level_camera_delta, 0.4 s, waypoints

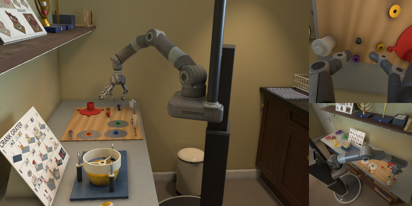R -252 569 2050, 0 100 -1, -96 0 -27, 40, tips 0 -33 176, 30 124 158, 0 31 178, -30 124 157. Base. Camera 672, 1 28 96, 100 -3 0

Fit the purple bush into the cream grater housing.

R496533555501515500501t500500500i500501499m500500500r500501500 B500500500
